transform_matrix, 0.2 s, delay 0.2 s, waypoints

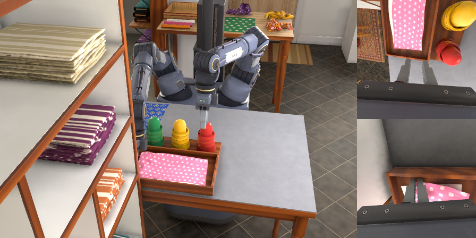R 717 -159 31, 29 0 -96, -96 -1 -29, 4. L 615 82 191, 17 0 -99, -99 0 -17, 24. Base. Camera 1716 233 940, -82 -18 -55, -20 98 -2
right matrix: 0.005 -0.956 0.292 0.717 -1.000 -0.006 -0.003 -0.159 0.004 -0.292 -0.956 0.031; gripper: 0.004
left matrix: 0.001 -0.985 0.170 0.615 -1.000 0.000 0.003 0.082 -0.003 -0.170 -0.985 0.191; gripper: 0.024
base: 0.000 0.000 0.000

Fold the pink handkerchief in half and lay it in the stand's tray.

right matrix: 0.005 -0.958 0.286 0.720 -1.000 -0.006 -0.002 -0.159 0.003 -0.286 -0.958 0.031; gripper: 0.007
